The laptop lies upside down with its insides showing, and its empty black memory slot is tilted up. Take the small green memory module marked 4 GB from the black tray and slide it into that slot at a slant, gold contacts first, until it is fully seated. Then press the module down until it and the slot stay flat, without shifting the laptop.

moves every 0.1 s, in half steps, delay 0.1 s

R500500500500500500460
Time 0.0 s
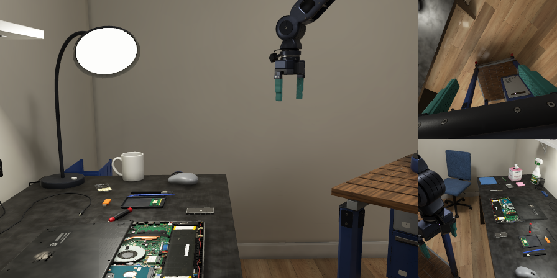C510 R566530593500600500570500572110e649392543

R492502497500500500460
R479504491500500500460
R455510479500498500500
R429518466500496500466
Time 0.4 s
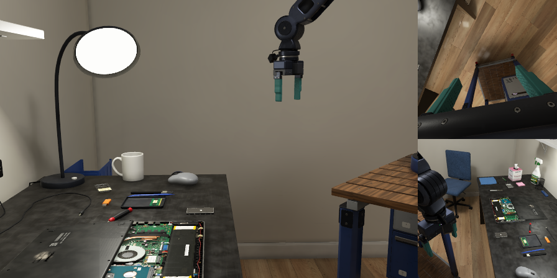C510 R564530592500600500570500572088e648392543

R404528453500490500500
R384534444500484500500
R374538439500478500500
R367540436500474500500
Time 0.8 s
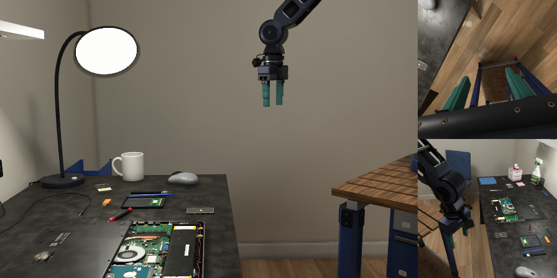C510 R549535585500600500565500576065e638394547

R365542434500470502500
R365544434500470502500
R367546434500470502500
R367550436500470500500
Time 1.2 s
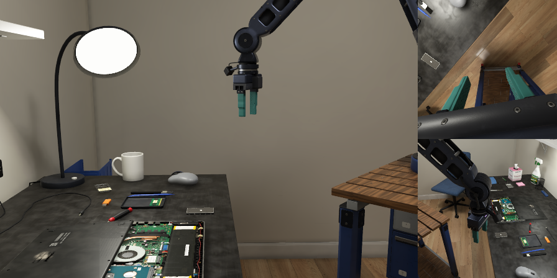C510 R527542574500600500552499585065e621400551

R367552436498468500500
R367554436498468500500
R369558437500468502500
R369562437500468502500
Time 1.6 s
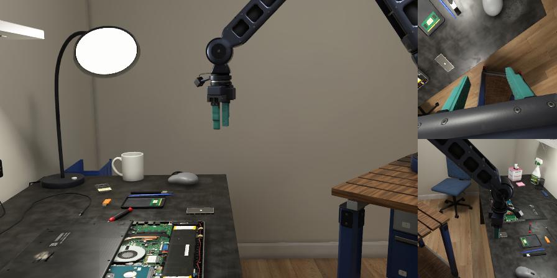C510 R505550564501600500536500593065e603409554

R371566437500470502500
R374570439500470502500
R378576442500470502500
R380584444500470502500
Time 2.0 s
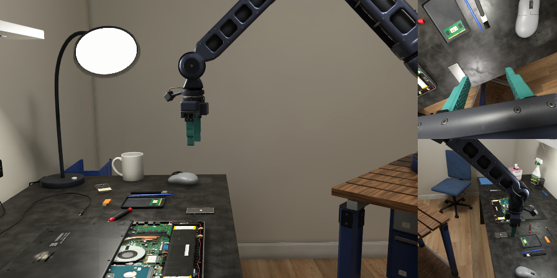C510 R484561553500600500519500598065e584422554

R387592447500470502500
R393602449500474502500
R408608455500478500500
R425612463500486500500
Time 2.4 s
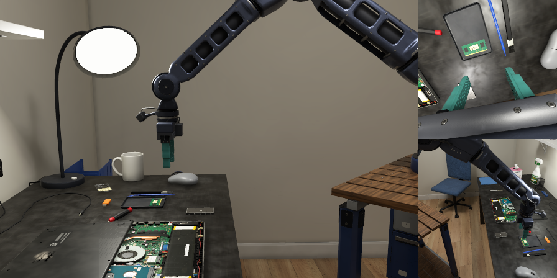C510 R466576545500600500503500600065e567439553

R446606474500492502500
R466594484500496502500
R479572493
R489552495
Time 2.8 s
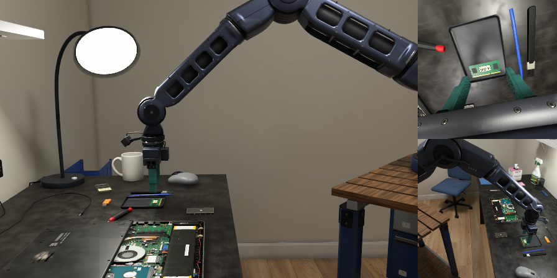C510 R457593540500600500498500600065e555455551

R496530499
hold
hold
R500502500
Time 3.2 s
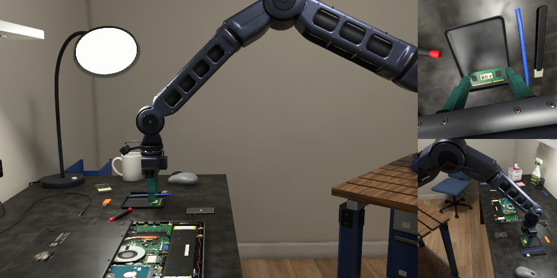C510 R456598540500600500498500600065e552459551

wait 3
R500502498
R500506496
R499508494
R500508496500502500500
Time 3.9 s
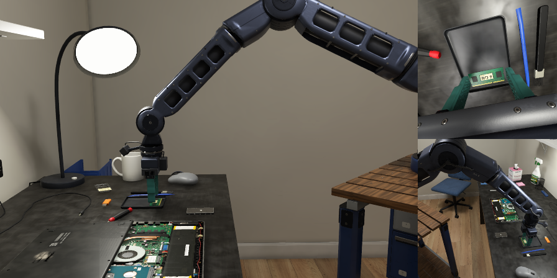C510 R456599540500600500498500600065e552460550

R500510498
R500510500
R500508500
R500504500500500500504
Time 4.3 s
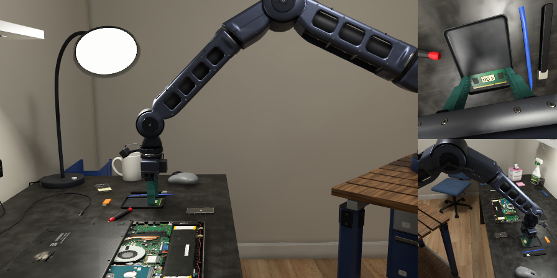C510 R456600539500600500499500600065e551461550

hold
hold
R500502500
R500504500
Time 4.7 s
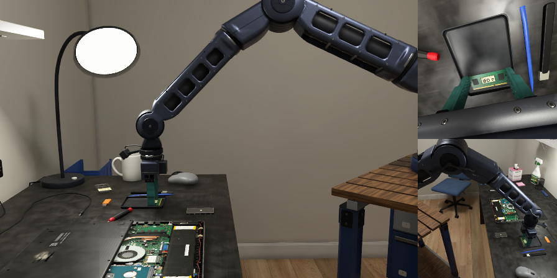C510 R456601539500600500499500600065e551461550

R500508500
R500508500
R500506500
hold
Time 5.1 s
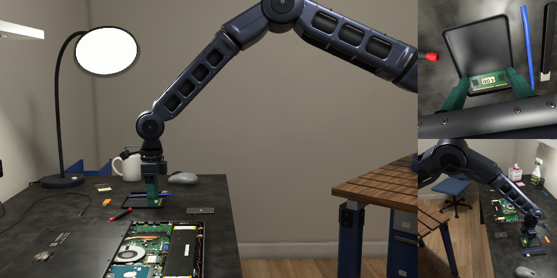C510 R456602539500600500499500600069e551462550

hold
R500504500500500500486
hold
hold
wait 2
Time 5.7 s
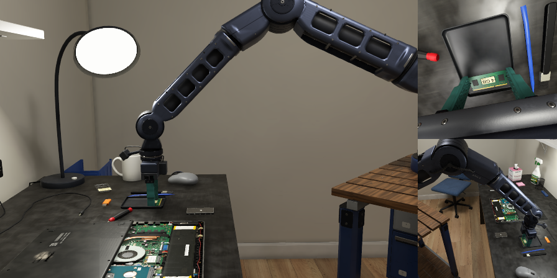C510 R456602539500600500499500600066e551462550

hold
R500502500
R502490498
R501474492500502500500
R503450473500512504500
R504436453501526508500
R506438437501544512500
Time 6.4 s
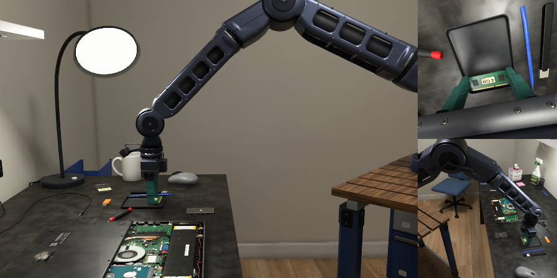C510 R456598538500600500500500600066e552459549

R507448429502556516500
R507462427504566518500
R509470426506568517500
R509476426508570517500
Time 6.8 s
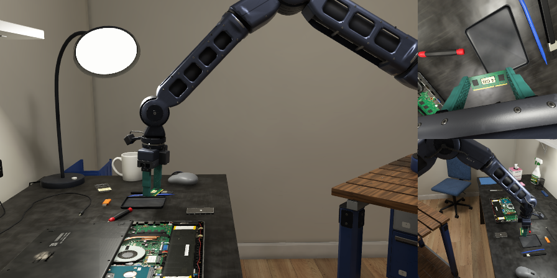C510 R457590527492600503529500596066e556449537

R509480426510570517500
R511484426512570517500
R511490426514570516500
R511492428516570514500
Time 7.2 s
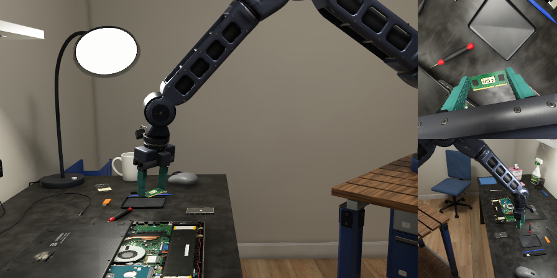C510 R459586515486598512564500577066e560445515

R513496428518570512500
R513498428517570510500
R515502426519570508500
R515506426519568508500
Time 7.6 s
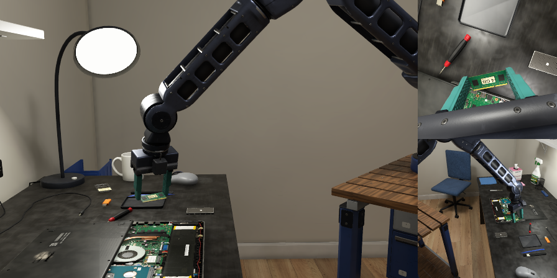C510 R461586503486595526589500546066e564448491

R517516423519564506500e507566392
R517526425517552504500
R514534432512540501500
R510534448
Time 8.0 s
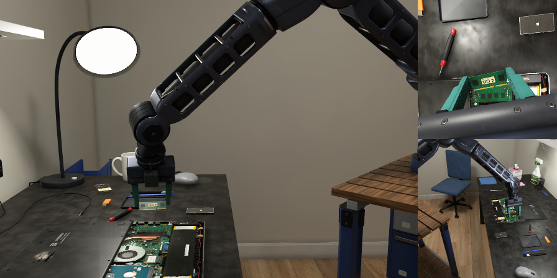C510 R464588491495592539599500512066e566458472

R504530469
hold
R501510492
hold
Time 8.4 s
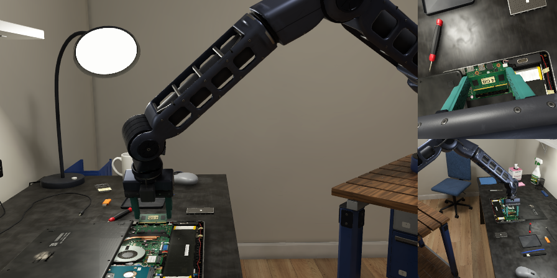C510 R465593485500591542600500502066e565464466

hold
R500500500
hold
R500502500
R500506498
R500508496
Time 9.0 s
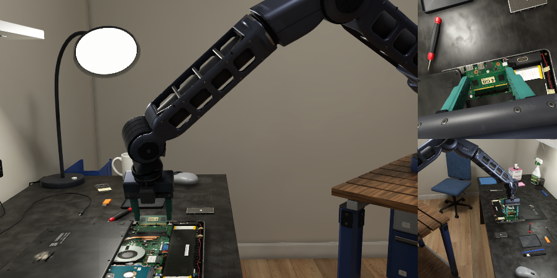C510 R465593484500591542600500502066e565464466

R500510496500502502500
R500510496
R499508494
R499508494500500500500
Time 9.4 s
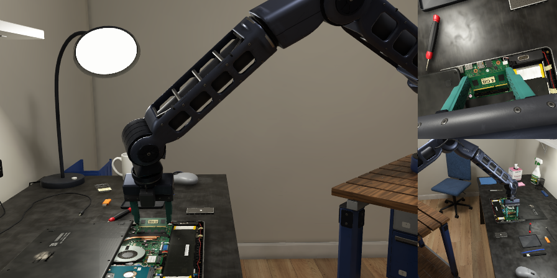C510 R465595484499591542600500501066e565466466

R501506494
R501506494
R501504494
R499502494
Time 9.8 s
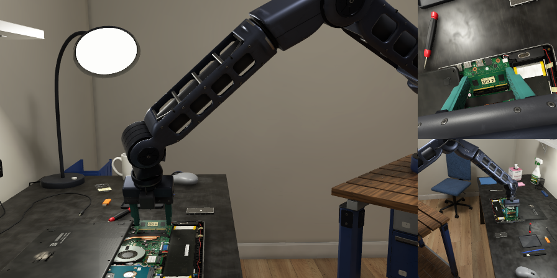C510 R465596483499591542600500501066e565466465

R499502494
hold
R501502496
R502502498
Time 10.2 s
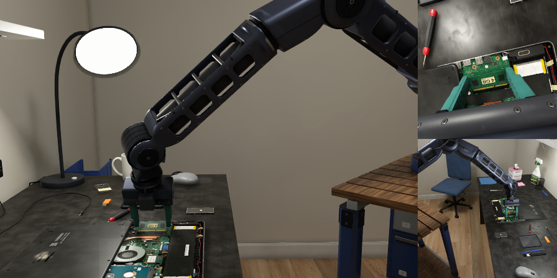C510 R465596482499591542600500501066e565467465

hold
R500504500
R500504498
R500504496
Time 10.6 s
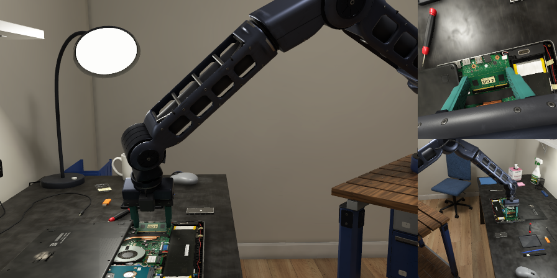C510 R465596481499591542600500501066e565467464

R499504494
R501504494
R501504492
hold
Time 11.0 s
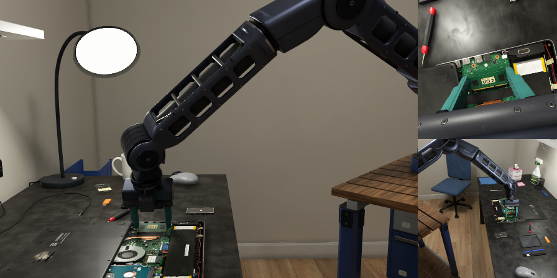C510 R465597481500590543600500501066e564468464

hold
hold
R500502496
R500500500498500500510
R500500500498500500507
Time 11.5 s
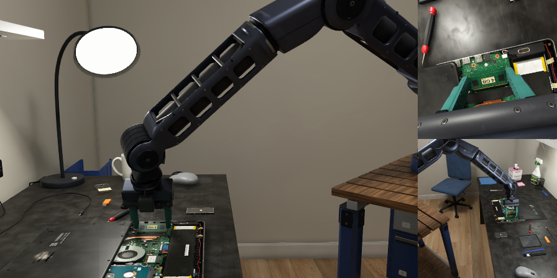C510 R465597481499590543600500501066e564468464

hold
hold
hold
hold
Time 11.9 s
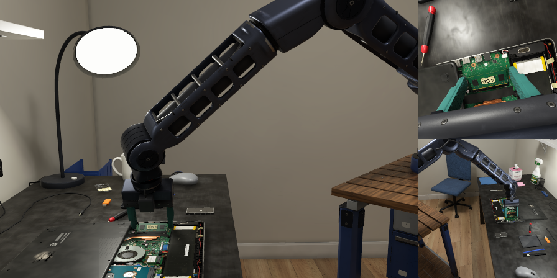C510 R465597481499591542600500501074e564467464

hold
R500494498
R499488494498500500500
R501484492486500500500
R501484494472500499460
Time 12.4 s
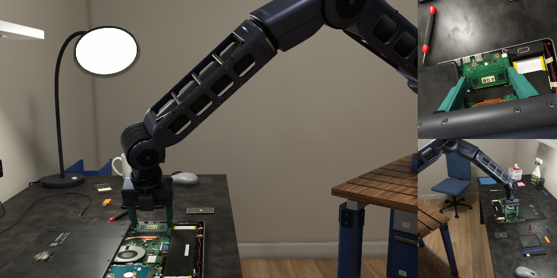C510 R465596480499591541600500501073e565467464

R500488498460500499500
R500492496454500500500
R500500498450500500500
R500504498452500500500
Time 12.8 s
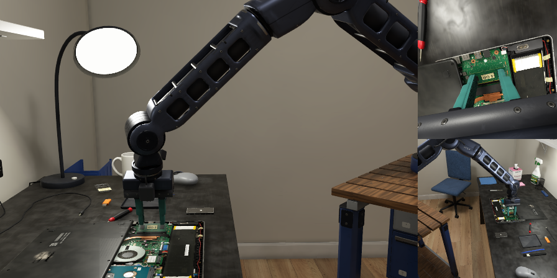C510 R465594480500598521600500501034e563460476

R500506500464500500500
R500508500
R500510498
R500510500
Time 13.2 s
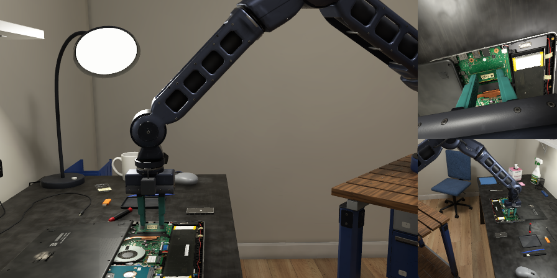C510 R465595480500600503600500501033e559455490

R500512500
R500514502
R500514502
R500514502
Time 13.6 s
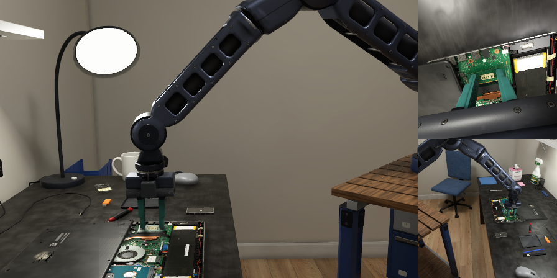C510 R465597480500600502600500501033e558456491

R500512500
R502512500
R502512500
hold
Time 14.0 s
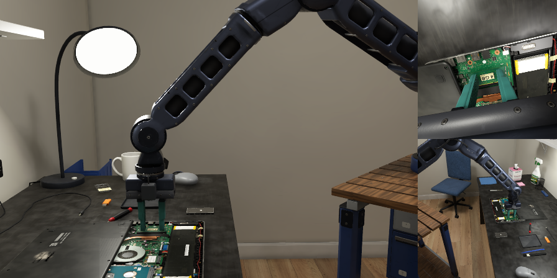C510 R465599480500600502600500501034e558457491

hold
R502504500500500500536
R502494500
R502474502
R500450502
R499426506
R499414506
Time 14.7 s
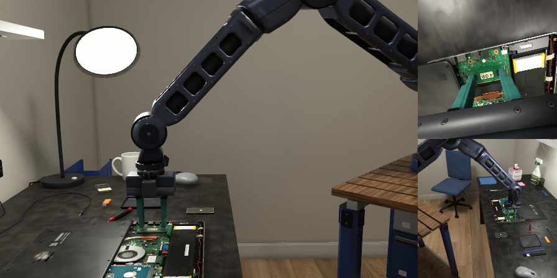C510 R465595480500600502600500501053e559455492

R499414508
R499424508
R501442506
R500460504
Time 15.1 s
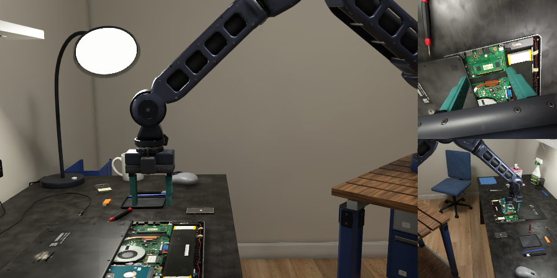C510 R465583481499600502600501501070e564447493

R500478502
hold
hold
hold
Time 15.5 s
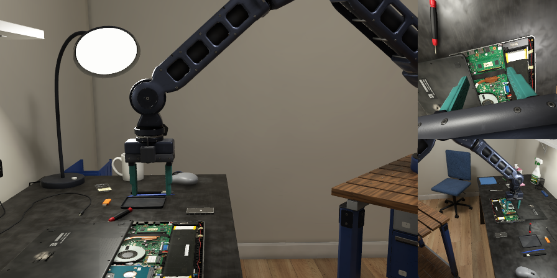C510 R465577482500600502600500501070e565445494

hold
hold
hold
hold
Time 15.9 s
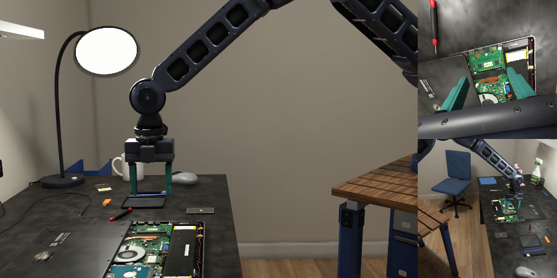C510 R465577482500600502600500501070e565445494

hold
hold
hold
hold
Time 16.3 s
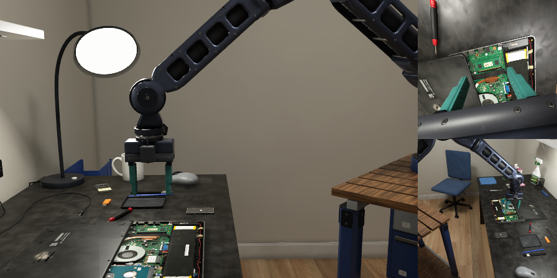C510 R465577482500600502600500501070e565445494

done
